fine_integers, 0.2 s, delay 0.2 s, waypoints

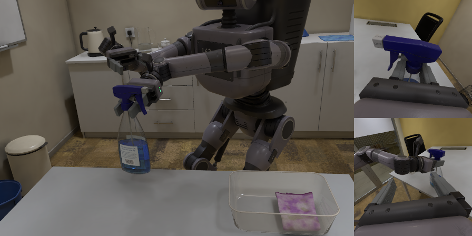R 571 85 289, 4 98 -19, 100 -4 -1, 94. L 715 278 226, 86 41 -30, 43 -90 0, 37. Camera 1066 1029 532, -52 -76 -38, -81 59 -7
57063,8470,28899,-13808,-13222,-11331,9400,71467,27836,22643,-22845,-5193,-16701,3679

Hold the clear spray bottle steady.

56918,8628,28612,-13807,-13219,-11335,9400,65373,21539,23975,-24265,-2569,-17706,2572
